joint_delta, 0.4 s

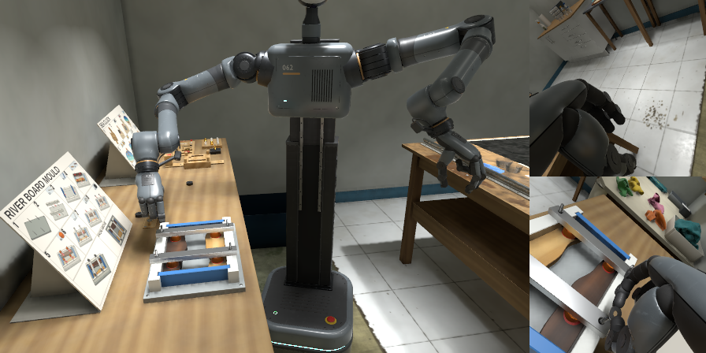R joints 14 71 -31 102 69 -42 0, 571 -363 99, 0 1 -100, 90 43 0, 3, tips 17 31 108, 25 57 108, 6 44 65, -13 42 58. L joints 95 101 -109 117 -118 77 -71, 462 419 215, 0 0 -100, -36 -93 0, 39, tips 17 -19 124, 26 -75 125, 6 -74 125, -13 -40 66. Torso joints 724. Base. Camera 1429 137 590, -91 -20 -36, -21 98 -2

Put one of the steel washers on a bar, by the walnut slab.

R503478488481477511504498t501505498i500498499m500500500r500499500 L500500500500500500500499t500501500i500499500m500500500r500500500 B500500500
